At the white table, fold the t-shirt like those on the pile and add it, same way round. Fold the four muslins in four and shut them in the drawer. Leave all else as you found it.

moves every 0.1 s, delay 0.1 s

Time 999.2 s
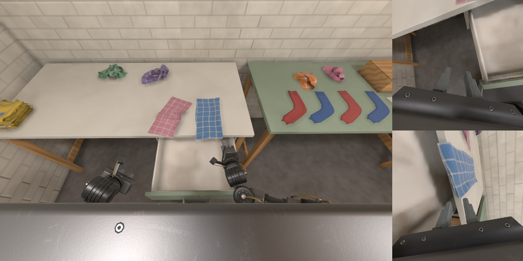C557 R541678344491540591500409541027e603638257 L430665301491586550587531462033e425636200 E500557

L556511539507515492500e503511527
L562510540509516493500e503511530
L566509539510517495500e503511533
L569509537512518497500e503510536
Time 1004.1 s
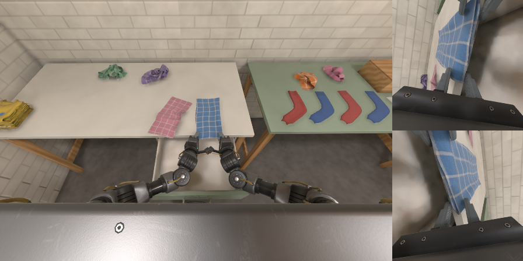C557 R539685361491541591500409541031e597638267 L507685361523539589501591459031e439642268 E500557

R500498498500500500492 L500498498500500500492
R500498498 L500498498
R500498498500500500492 L500498498500500500490
R500499498 L500498498500500500491
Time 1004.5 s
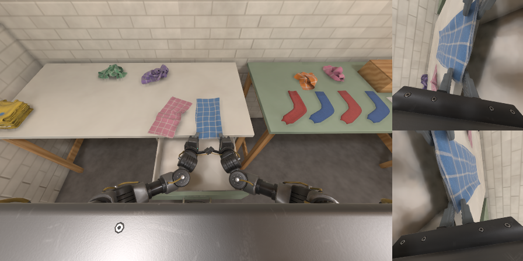C557 R539684360491541591500409541009e598638267 L507684360523539589501591459014e438642267 E500557

R499499498500500500495 L500498498500500500493
R499498498 L500498498500500500493
R500501497 L500499498500500500495
R500501498
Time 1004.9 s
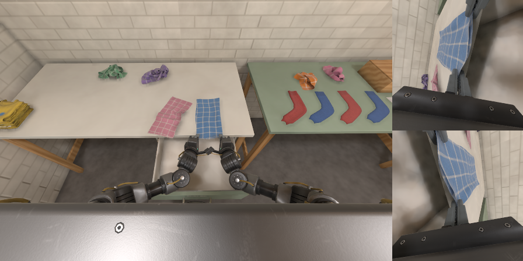C557 R539683360491540591500409541002e598638267 L507683360523539589500591459004e438642267 E500557

R500501499
hold
hold
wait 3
R500498499 L500497499
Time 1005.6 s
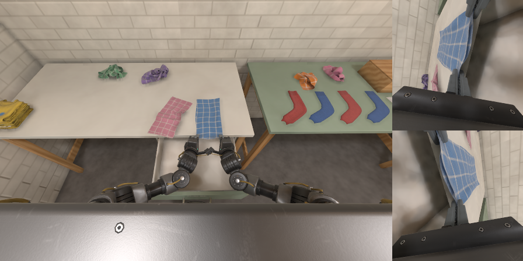C557 R539683359491541591500409541002e598638267 L507683359523539589500591460002e438642267 E500557

R500494498 L500493499499501500500
R501489498499499500500 L500489498
R501486498498499500500 L500486498499501500500
R500484498498499500500 L500484497498501500500
